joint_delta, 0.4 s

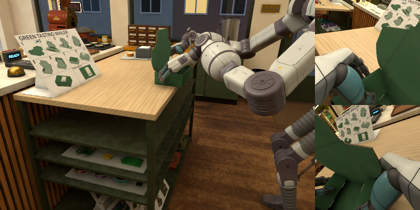R joints 68 39 -40 94 85 -54 40, 776 -71 935, -25 79 -55, 97 19 -16, 83, tips 24 6 153, 30 110 154, 6 110 155. L joints 69 42 -54 118 15 -89 135, 761 145 913, 53 -44 -72, -48 -86 17, 43, tips 23 -27 153, 30 -90 155, 6 -90 154. Torso joints 447. Base. Camera 469 1294 1240, 26 -88 -39, -96 -29 1

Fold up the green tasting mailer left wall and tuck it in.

R487498500502486524484485t482511498i500500501m500500499 L496511483489475536462489t499493499i500505499m500503500 T499 B500500500
